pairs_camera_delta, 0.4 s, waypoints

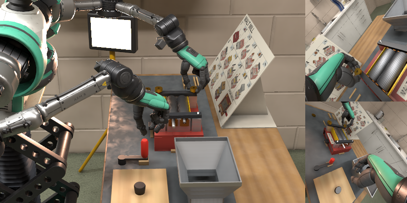R -8 70 1219, -1 87 49, 80 -29 52, 18, tips 15 31 124, 23 63 125, 6 64 125, -10 40 66, -21 39 60. L 135 -47 1548, -1 88 47, -92 -19 34, 16, tips 12 -32 123, 24 -64 125, 5 -61 124, -10 -43 56, -22 -42 51. Base. Camera 858, 0 -87 -49

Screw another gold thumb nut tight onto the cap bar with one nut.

R: position x=+0 y=+0 z=-1 grip=+1 thumb thumb_x=+0 thumb_y=+1 thumb_z=+0 middle middle_x=+1 middle_y=+0 middle_z=+0 ring ring_x=+0 ring_y=+0 ring_z=-1 little little_x=-1 little_y=+0 little_z=+0 | L: position x=+0 y=+1 z=-1 rotation rx=-0.5 ry=+7.0 rz=+3.7 grip=-14 thumb thumb_x=+1 thumb_y=-21 thumb_z=-8 index index_x=-2 index_y=+16 index_z=-6 middle middle_x=+0 middle_y=+6 middle_z=-3 ring ring_x=+0 ring_y=+0 ring_z=+0 little little_x=+1 little_y=+1 little_z=+0 | base forward=+0 left=+0 turn_left=+0.0
